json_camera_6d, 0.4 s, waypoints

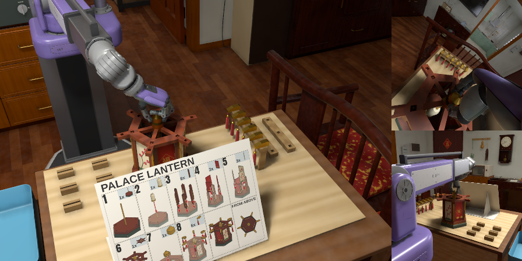R -116 -40 1256, 0 77 64, 98 -14 17, 24, tips 15 26 122, 24 65 123, 6 67 123, -8 31 77, -18 32 70. Base. Camera 1803, -1 -77 -64
{"arm": {"position": [-0.116, -0.040, 1.256], "rotation": [-0.220, -0.622, 0.751, 0.976, -0.144, 0.166], "gripper": 0.024, "thumb": [0.015, 0.026, 0.122], "index": [0.024, 0.065, 0.123], "middle": [0.006, 0.067, 0.123], "ring": [-0.008, 0.031, 0.077], "little": [-0.018, 0.032, 0.070]}, "base": [0.000, 0.000, 0.000]}

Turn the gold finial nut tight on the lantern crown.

{"arm": {"position": [-0.115, -0.040, 1.256], "rotation": [0.254, -0.622, 0.741, 0.967, 0.159, -0.198], "gripper": 0.008, "thumb": [0.016, 0.034, 0.119], "index": [0.023, 0.061, 0.122], "middle": [0.006, 0.062, 0.121], "ring": [-0.008, 0.029, 0.071], "little": [-0.016, 0.031, 0.062]}, "base": [0.000, 0.000, 0.000]}
